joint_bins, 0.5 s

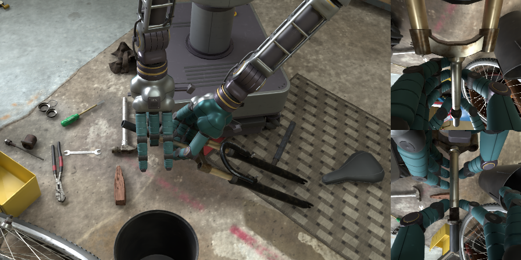R joints 5 83 -27 104 -20 -19 17, 530 -310 368, 15 -2 -99, 99 -7 15, 17, tips 0 -28 231, 37 124 232, 0 17 234, -37 124 232. L joints 14 109 18 73 131 -2 21, 540 -233 301, 2 -58 -81, 99 -11 11, 22, tips 0 27 231, 37 -19 234, 0 -23 234, -37 -23 234. Torso joints 16. Camera 1372 -420 1402, -62 18 -76, 20 98 7

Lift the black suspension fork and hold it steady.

128 128 128 128 128 128 128 2 128 128 128 128 128 128 128 128 128 128 128 128 128 128 128 128 128 128 128 12 128 124 128 128 134 128 128 133 128 128 133 128 128
